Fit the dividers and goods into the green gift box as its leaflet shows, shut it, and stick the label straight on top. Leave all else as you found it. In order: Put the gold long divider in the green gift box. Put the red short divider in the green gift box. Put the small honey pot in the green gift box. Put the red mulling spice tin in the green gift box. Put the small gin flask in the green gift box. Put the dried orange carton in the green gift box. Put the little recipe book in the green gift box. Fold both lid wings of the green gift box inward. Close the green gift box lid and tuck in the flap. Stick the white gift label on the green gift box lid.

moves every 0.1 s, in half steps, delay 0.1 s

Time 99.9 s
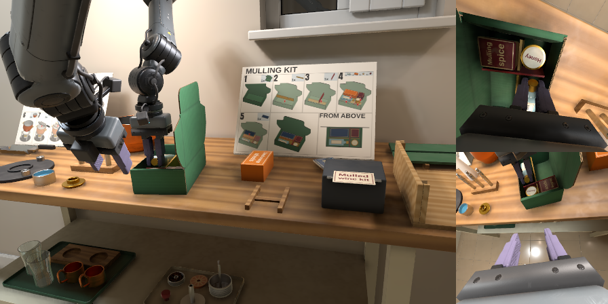C518 R439557406499578563598513486050e482467309 L447577461500600500401500515019e450462523

L498526500
L500526502
L500522502
L500514500
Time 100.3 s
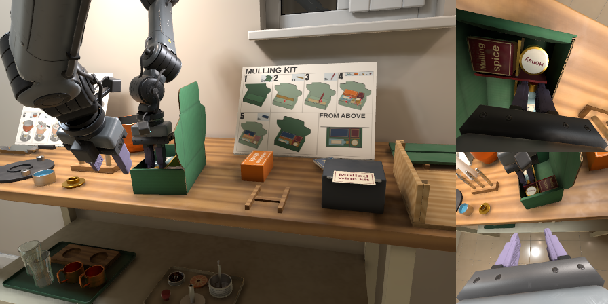C518 R439557406499578563598513486050e482467309 L447582461500600501401500515019e450465521

hold
hold
L500500500
hold
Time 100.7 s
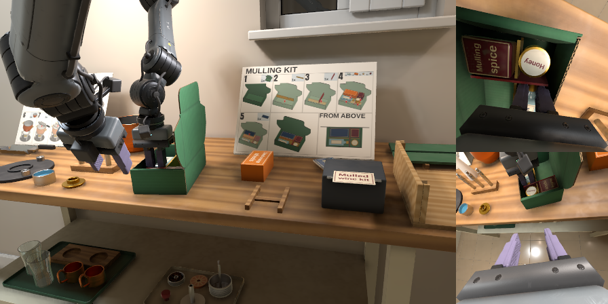C518 R439557406499578563598513486050e482467309 L447583461500600501401500515019e450465521

L500504500
L500508500498500500510
L500506500498500500506
hold
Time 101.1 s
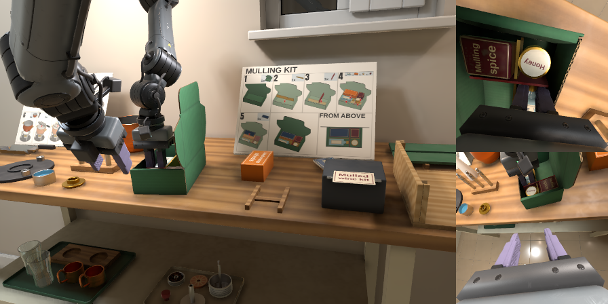C518 R439557406499578563598513486050e482467309 L447584461500600501401500515019e450465521

L500502500
hold
hold
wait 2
L500482500
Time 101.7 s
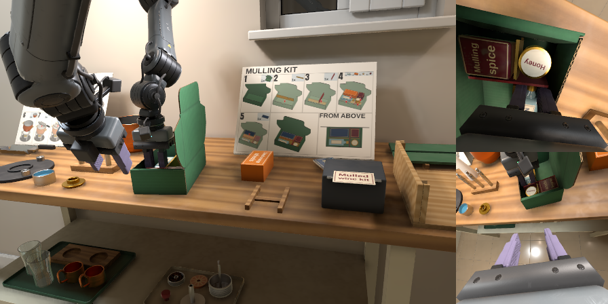C518 R439557406499578563598513486050e482467309 L447584461500600500401500515025e450465521

L500466500
L500454500
L496446498
L490436501
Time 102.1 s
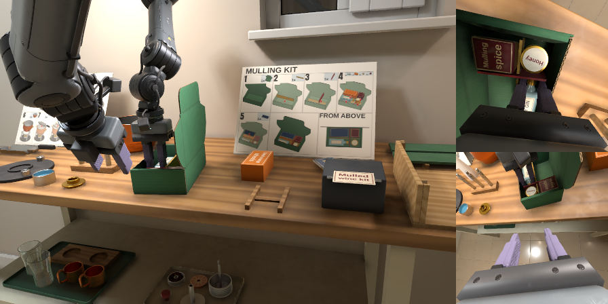C518 R439557406499578563598513486050e482467309 L447576461500600500401500515025e450461525

L484434495496498500500
L477438470484490501500
L471446444470482502500
L470456428460478503500
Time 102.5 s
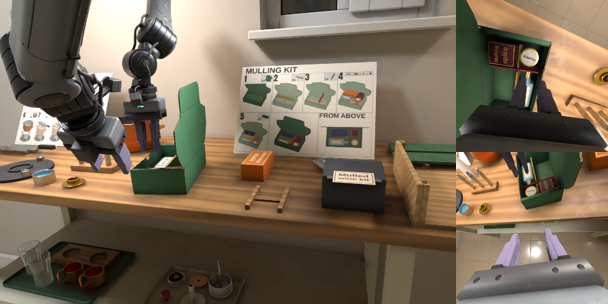C518 R439557406499578563598513486050e482467309 L443562457500600491400501510025e447456532

L474462422456476502500
L477462420456474500500
L480462421458474497500
L482466431459478495500
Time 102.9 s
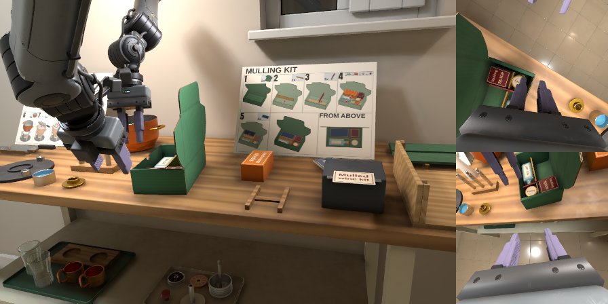C518 R439557406499578563598513486050e482467309 L437553440504592461400500491025e434458539

L485472441465480493500
L488478457473484494500
L491484469482490495500
L497492484
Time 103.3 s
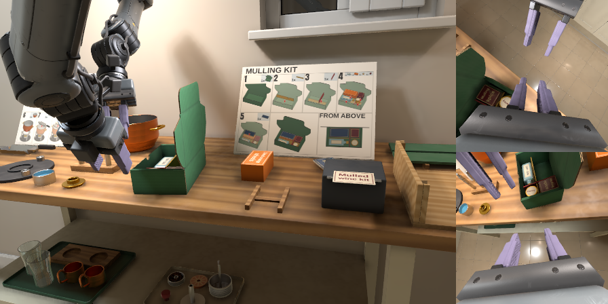C518 R439557406499578563598513486050e482467309 L434547428513580442403500478025e425462541

L498498494496498500500
hold
hold
hold
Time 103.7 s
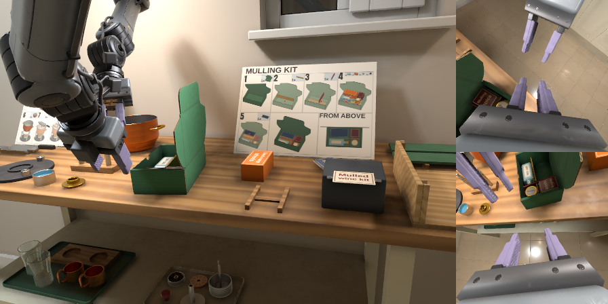C518 R439557406499578563598513486050e482467309 L434547427514579440403500476025e424462541

B501505507
B503514521
L500500506 B505523536
B506531549
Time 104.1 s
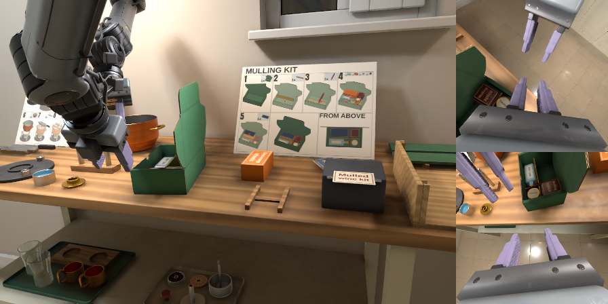C518 R439557413496578563599513491050e487467319 L432547434518579441405500470025e416462547

B507538559
B508543566
B508545570
B508545570
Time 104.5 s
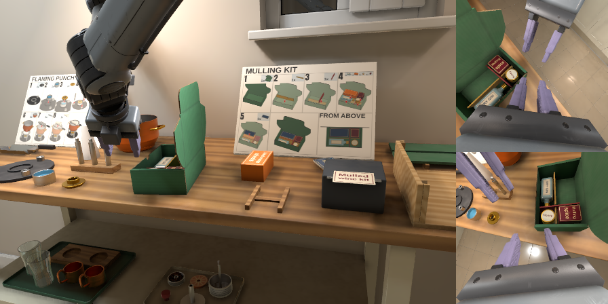C518 R435557438483577561599512511050e501467354 L425547457529579446412500452025e386462564

B508543568
B507540563
B506535554
R496502499 L496502501 B500499499
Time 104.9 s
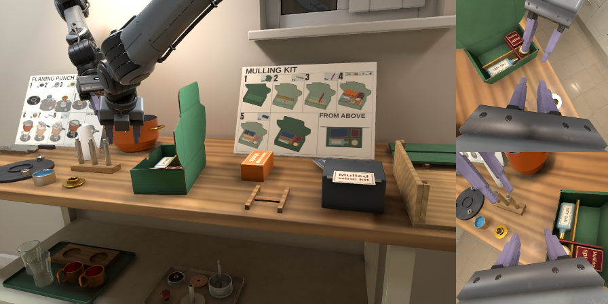C518 R429557455474577558596513525050e506467382 L416547473537579451420500440025e363462572

L502498492500500500500
R498496506502500501500
hold
R498500499
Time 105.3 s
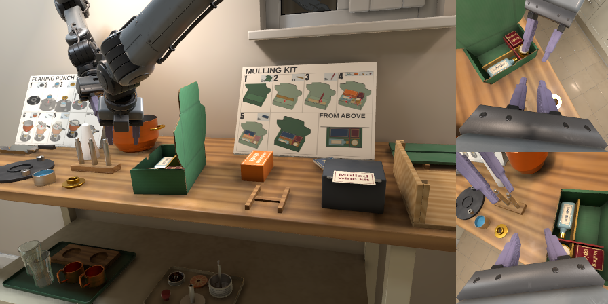C518 R429556454475577558596513525050e507467381 L416547472537579451420500440025e362462572

hold
hold
hold
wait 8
R497490501 L497490501
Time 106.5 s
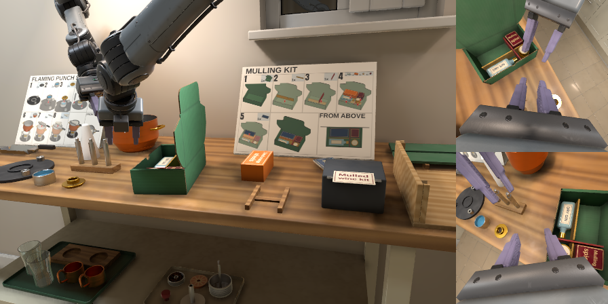C518 R429556454475577558596513525050e507467382 L416547472537579451420500440025e362462572

R497484501e500484500 L497484501e500484500
R499490502e499486502 Le501486498
Re499492504
hold
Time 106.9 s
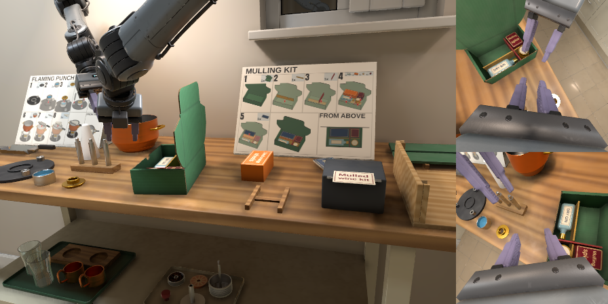C518 R429554455474577558596513525050e507465382 L416545472537579451420500440025e362460573

hold
hold
R501498498 L500500500
R509488486500502500500
